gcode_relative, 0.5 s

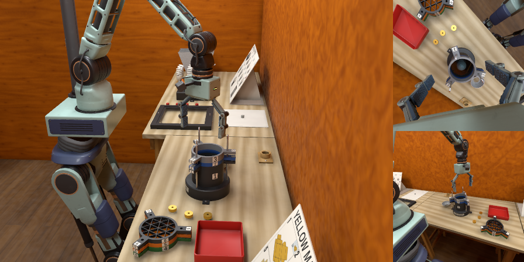R 436 -180 232, 0 0 -100, -83 56 0, 138. Base. Camera 505 -1315 718, -7 92 -39, 100 7 -1

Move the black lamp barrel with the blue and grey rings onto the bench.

G91 G1 X12.0 Y25.8 Z-39.0
